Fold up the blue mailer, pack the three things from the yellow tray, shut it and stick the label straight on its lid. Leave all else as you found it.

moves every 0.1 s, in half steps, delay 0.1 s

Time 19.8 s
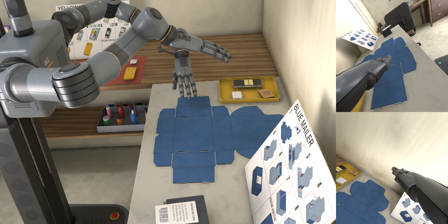C533 R513642530519598510598481493028t558603574i533642597m506653601r478644597e438605446 L496707607494600498479501598028t557397574i533358596m506347602r478356597e422625659

R549506486514484467500e481530467
R547502488515478465500e479532467
R545500491513472465500e480528471
R537498491510466467500e480530473
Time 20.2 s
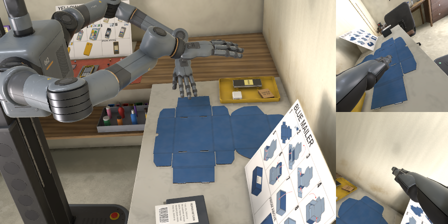C533 R525643528540588523591458503028t558603574i533642597m506653601r478644597e434611440 L496707607494600498479501598028t557397574i533358596m506347602r478356597e422625659

R527504490504462470500e480530475
R515514487498460474500e480530477
R501534482492458481500e478530476
R488552475487456485500e478526480
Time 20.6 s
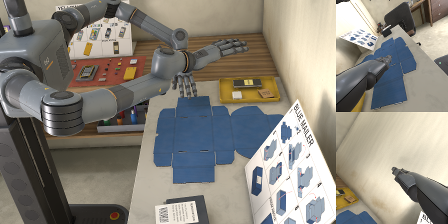C533 R530645526549579537576440527028t558603574i533642597m506653601r478644597e430617434 L496707607494600498479501598028t557397574i533358596m506347602r478356597e422625659

R473574468479454492500
R461592461474454500500
R452602451472456506500e479522484
R443610440469460512500e479520484
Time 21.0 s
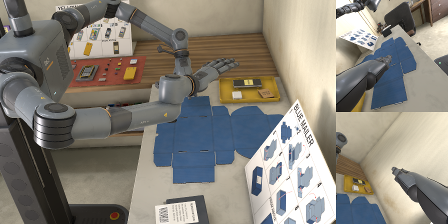C533 R523662518540583538558445560028t558603574i533642597m506653601r478644597e425622430 L496707607494600498479501598028t557397574i533358596m506347602r478356597e422625659

R436616429467462519500e481516485
R432612423468466523500e483512487
R432604421468470525500e483510489
R434592423470476526500e485510491
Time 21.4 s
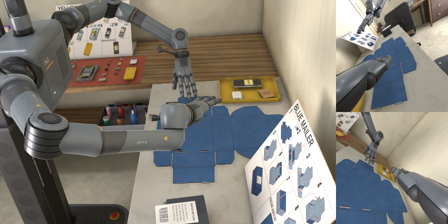C533 R508687502519595524544470585028t558603574i533642597m506653601r478644597e420626426 L496707607494600498479501598028t557397574i533358596m506347602r478356597e422625659

R438578424474480524500e485510491
R445562432478484522500e487504493
R456546445483488519500e494502496
R467534458487492515500e498502498
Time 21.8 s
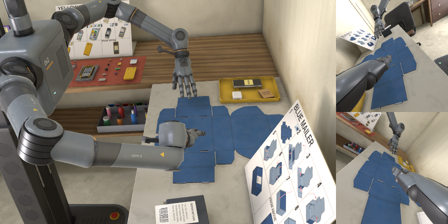C533 R494703486500600508534493594028t558603574i533642597m506653601r478644597e416628424 L496707607494600498479501598028t557397574i533358596m506347602r478356597e422625659

R480518475491496509500e498502498
R493506490
hold
hold
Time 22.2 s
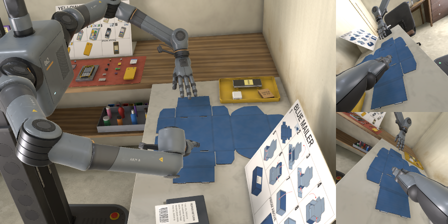C533 R490707482494600502531500595028t558603574i533642597m506653601r478644597e415628423 L496707607494600498479501598028t557397574i533358596m506347602r478356597e422625659

R500498500
hold
R498510500 L500510500
R492544503 L498542504500500502500
R488572503 L498570506
R490570503 L498570504
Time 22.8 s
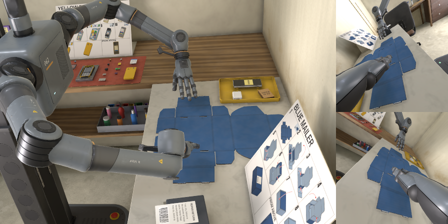C533 R489713482494600502532500595028t558603574i533642597m506653601r478644597e416632424 L496713608493600498479500598028t557397574i533358596m506347602r478356597e424630658

R494554502 L500554502
R496542502 L500540502
R498530500500500500500 L498530500
R500516500
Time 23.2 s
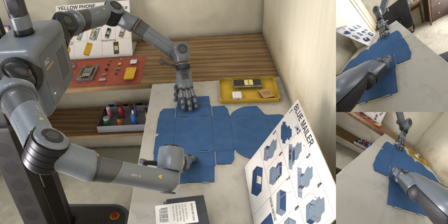C533 R488724482494600503531499595028t558603574i533642597m506654600r478644597e417637426 L496724608493600498479501598029t557397574i533358596m506346600r478356596e425635657

Lr500500501
R500508500m500497503 L500510500m500503503r500500501
Rm500497504 L500508500m500503504r500501502
R490506501m500496505 L490506499m500504505r500501501
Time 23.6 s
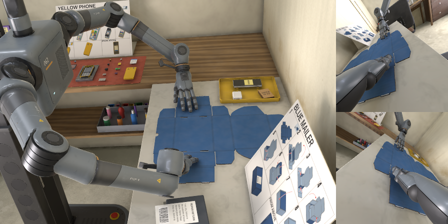C533 R488725482495600504532498595029t558603574i533642597m506655598r478645596e416638425 L496724608494600496478502598029t557397574i533358596m506345598r478354595e425636657

R464506499m500495505 L462506499
R436506499r500498502 L436506499
R419504496m500494507 L420504498m500505506r500502503
R417504494m500496505 L415504496m500506507r500503504
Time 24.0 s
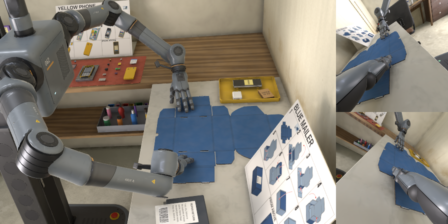C533 R482725482495600504532498595029t558603574i533642597m506655598r478646595e412636422 L490725608494600496478502598029t557397574i533358596m506344598r478354595e420633660

R421506492m500495506 L419504496m500507508r500504504
R423506492m500494507r500498502 L423504494m500507508r500504504
R423506490m500494507 L421506492m500507508r500503503
R421506486r500498503 L419506490m500507508
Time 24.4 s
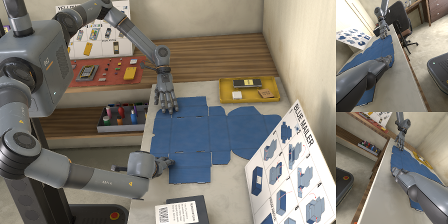C533 R466725481495600504532498595029t558603574i533642597m506655598r478645596e401631417 L473724607494600497478502597029t557397574i533358596m506346599r478356597e411627665

R421506484m500493508r500498503 L419504488m500507508
R431506485 L431504487m500508508
R461506489m500492509 L459506493
R486506495m500492509r500498502
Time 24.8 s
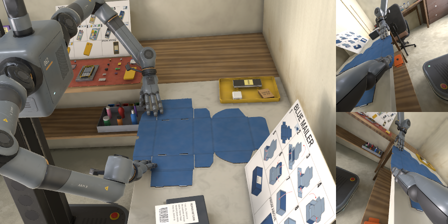C533 R450725478495600504532498595029t558603574i533642597m506655599r478645597e390625414 L457724604495600497478502598028t557397574i533358596m506347601r478356598e403621667

Rm500492510 Lr500501501
Rm500491510
R494506496m500492508r500498502 L492506503m500507508
R484506497m500492508 L484506503
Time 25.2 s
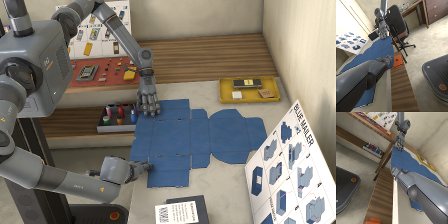C533 R449724478495600505532497595028t558603574i533642597m506654600r478644597e390625414 L457724604494600496478502598028t557397574i533358596m506347601r478356598e403621667

R474508498 L474504504
R468506498m500491509 L468504504r500501501
R466506499m500491510 L468504502m500508508
R466508499 L470506504m500508508
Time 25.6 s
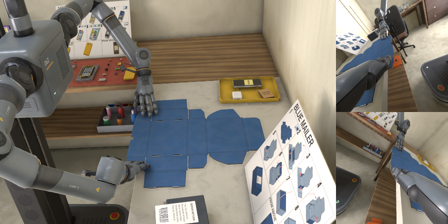C533 R445724479495600505532497595028t558603574i533642597m506653601r478643598e387623414 L452724604494600497478502598028t557397574i533358596m506347601r478356597e400618667

R468508498m500491510 L470506504
R468506498m500491510r500499501 L470506504
R468506498m500491509 L468504504
R470504500r500499502 L470502504m500505505
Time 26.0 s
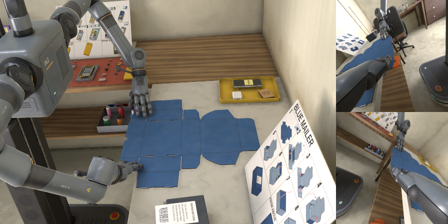C533 R439725479495600504532498595026t558603574i533642597m506650605r478644596e384621413 L447725604494600497478502598027t557397574i533358596m506350604r478356597e398616667

R470504500r500498503 L470502504502502502500r500501502
R470502500m500499500 L470502502
R474502500m500501499r500496504 L474502502r500502503
Rm500502498r500499500 Lm500501501r500501500
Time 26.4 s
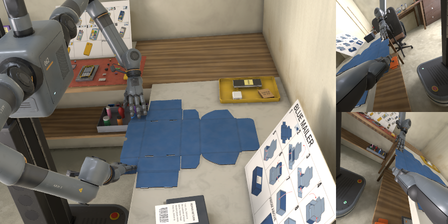C533 R433725479494600503532499595024t558603574i533642597m506646608r478644598e382619413 L441725605494600497479501598025t557397574i533358596m506353608r478356597e396614667

Rr500501499 L496500500r500499499
R498500500m500502499r500502498 Lm500499500r500499498
Rm500503498 Lm500499499
R496500500 L496500500m500496495
